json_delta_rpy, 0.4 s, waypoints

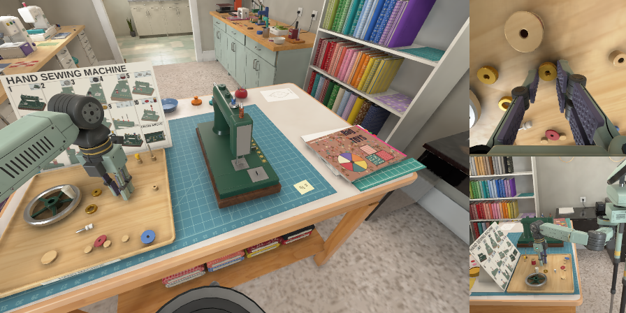R 657 185 30, -6 2 -100, -35 -94 0, 24. Base. Head -17 43. Camera 235 -24 481, 70 -22 -68, -30 -96 0

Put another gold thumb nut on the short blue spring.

{"arm": {"position": {"x": 9.3, "y": -103.1, "z": 112.5}, "rotation": {"roll": 1.6, "pitch": 0.1, "yaw": 24.1}, "grip": 0.17}, "base": {"forward": 0.1, "left": -0.1, "turn_left": 0.0}}
